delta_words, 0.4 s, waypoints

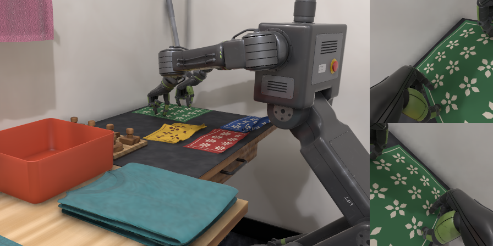R 7 424 1834, 0 100 -1, -93 0 37, 19, tips 15 23 124, 15 70 125, 6 43 75, -10 41 66, -21 39 59. L -97 423 1665, 1 100 0, 77 -1 -64, 20, tips 15 -23 124, 15 -71 125, 6 -44 74, -10 -40 66, -21 -39 59. Base. Camera 1201, 1 27 96, 100 -2 0

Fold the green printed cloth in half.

R down 9 near 1 tipleft 1 close 1t500500500i500500500m500500500r500500499l499500500 L right 1 down 9 near 1 tipaway 0 open 1t500500500i500500500m500500500r500500500l501500500 B499500500
